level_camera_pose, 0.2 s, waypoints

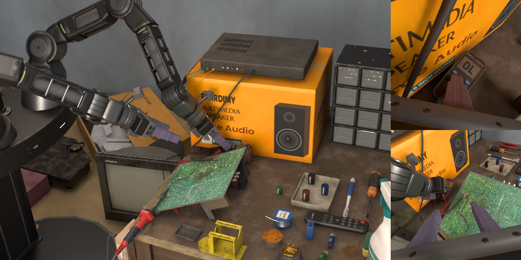R -128 859 1427, 70 61 37, 47 0 -88, 60. L 38 1014 1586, 58 81 11, 26 -6 -96, 0. Camera 1785, -3 51 86, 100 6 0
R468715607570561537547500412060 L509753647558581511526494404000

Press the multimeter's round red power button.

L510751647558581511526494404000
